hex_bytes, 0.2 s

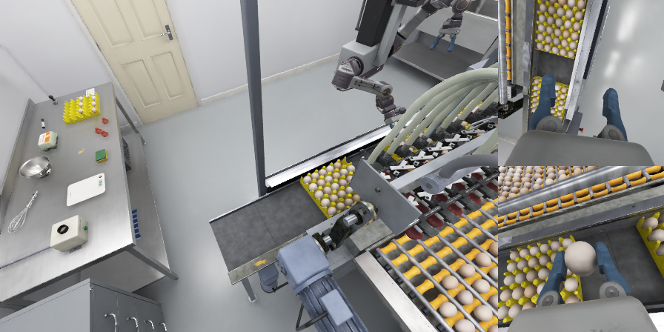R 696 833 823, 36 53 -77, -90 0 -43, 39. L 936 599 1178, -14 93 -33, -40 25 88, 72. Base. Camera 1937, -6 78 62, 100 8 0

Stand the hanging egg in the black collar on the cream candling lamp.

8008008008008008008358008008008008008000007E27B57DD
